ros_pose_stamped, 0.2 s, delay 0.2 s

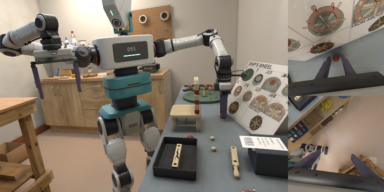R 285 -389 246, 0 0 -100, 0 -100 0, 128. L 477 322 27, 0 0 -100, 72 -70 0, 43. Base. Camera 1090 -437 392, -86 44 -25, 48 87 -9
right_pose: {position: {x: 0.2850, y: -0.3891, z: 0.2458}, orientation: {x: 1.000, y: 0.000, z: 0.000, w: 0.000}}
right_gripper: {position: 0.1280}
left_pose: {position: {x: 0.4768, y: 0.3224, z: 0.0270}, orientation: {x: 0.921, y: 0.389, z: -0.002, w: 0.001}}
left_gripper: {position: 0.0432}
base: {forward: 0.0000, left: 0.0000, turn_left: 0.000}

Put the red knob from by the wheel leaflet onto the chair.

right_pose: {position: {x: 0.2849, y: -0.3892, z: 0.2458}, orientation: {x: 1.000, y: 0.000, z: 0.000, w: 0.000}}
left_pose: {position: {x: 0.4768, y: 0.3224, z: 0.0206}, orientation: {x: 0.921, y: 0.389, z: -0.001, w: 0.001}}
left_gripper: {position: 0.0032}
